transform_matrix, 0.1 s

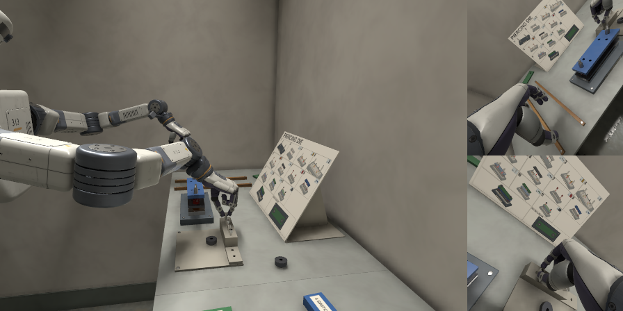R 660 -116 851, 5 -1 -100, 99 -14 5, 0, tips 15 36 124, 16 58 125, 7 44 65, -10 41 58, -21 40 53. L 594 359 943, 0 0 -100, -88 48 0, 65, tips 15 -7 124, 23 -86 126, 7 -86 125, -10 -40 66, -21 -39 59. Base. Camera 431 -903 1209, 30 93 -22, 95 -31 0
right matrix: 0.144 0.988 0.048 0.660 0.990 -0.144 -0.009 -0.116 -0.002 0.048 -0.999 0.851; gripper: 0.000; thumb: 0.015 0.036 0.124; index: 0.016 0.058 0.125; middle: 0.007 0.044 0.065; ring: -0.010 0.041 0.058; little: -0.021 0.040 0.053
left matrix: -0.478 -0.879 -0.002 0.594 -0.879 0.478 -0.004 0.359 0.004 0.000 -1.000 0.943; gripper: 0.065; thumb: 0.015 -0.007 0.124; index: 0.023 -0.086 0.126; middle: 0.007 -0.086 0.125; ring: -0.010 -0.040 0.066; little: -0.021 -0.039 0.059
base: 0.000 0.000 0.000

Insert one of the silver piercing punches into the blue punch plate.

right matrix: 0.144 0.988 0.048 0.658 0.990 -0.143 -0.008 -0.109 -0.001 0.049 -0.999 0.887; gripper: 0.001; thumb: 0.015 0.043 0.123; index: 0.017 0.051 0.123; middle: 0.007 0.045 0.065; little: -0.021 0.041 0.052
left matrix: -0.478 -0.879 -0.002 0.594 -0.879 0.478 -0.004 0.359 0.004 0.000 -1.000 0.944; gripper: 0.064; index: 0.023 -0.087 0.126; middle: 0.007 -0.087 0.126; ring: -0.010 -0.040 0.065
